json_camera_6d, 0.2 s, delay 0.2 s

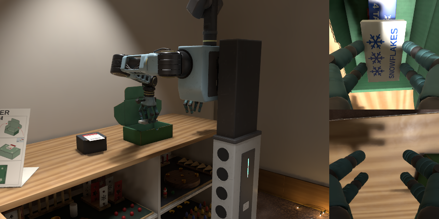R 170 5 1724, -1 98 18, -72 12 -69, 50, tips 18 -33 131, 19 33 131, -19 33 131, -19 -33 131. L -93 55 1649, -5 97 23, -69 -20 70, 49, tips 18 32 131, 19 -33 131, -19 -33 131, -19 32 131. Base. Camera 1230, 0 -98 -18
{"right": {"position": [0.170, 0.005, 1.724], "rotation": [0.697, 0.136, -0.704, -0.717, 0.122, -0.686], "gripper": 0.050, "thumb": [0.018, -0.033, 0.131], "index": [0.019, 0.033, 0.131], "middle": [-0.019, 0.033, 0.131], "ring": [-0.019, -0.033, 0.131]}, "left": {"position": [-0.093, 0.055, 1.649], "rotation": [-0.725, 0.121, -0.678, -0.687, -0.196, 0.700], "gripper": 0.049, "thumb": [0.018, 0.032, 0.131], "index": [0.019, -0.033, 0.131], "middle": [-0.019, -0.033, 0.131], "ring": [-0.019, 0.032, 0.131]}, "base": [0.000, 0.000, 0.000]}

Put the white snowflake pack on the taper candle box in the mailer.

{"right": {"position": [0.170, 0.005, 1.724], "rotation": [0.697, 0.136, -0.704, -0.717, 0.123, -0.686], "gripper": 0.049, "thumb": [0.018, -0.033, 0.131], "index": [0.019, 0.032, 0.131], "middle": [-0.019, 0.033, 0.131], "ring": [-0.019, -0.033, 0.131]}, "left": {"position": [-0.094, 0.062, 1.651], "rotation": [-0.725, 0.121, -0.678, -0.687, -0.196, 0.700], "gripper": 0.034, "thumb": [0.018, 0.022, 0.129], "index": [0.019, -0.017, 0.128], "middle": [-0.019, -0.016, 0.127], "ring": [-0.019, 0.016, 0.127]}, "base": [0.000, 0.000, 0.000]}
